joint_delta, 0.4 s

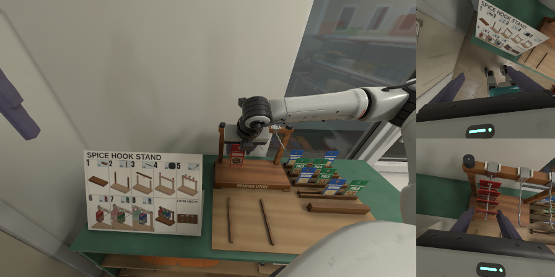R joints 118 69 -121 124 -114 79 90, 472 -369 1002, 41 -26 -87, -54 -84 0, 67. L joints 149 25 -119 81 141 -101 47, 414 151 1279, 0 0 -100, 0 -100 0, 128. Torso joints 400. Base. Head -30 36. Camera 146 -44 1384, 70 -41 -59, -50 -87 0

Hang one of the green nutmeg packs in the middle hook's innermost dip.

R532505529519541544492500 L500500500501500500500500 B500500500 E501500
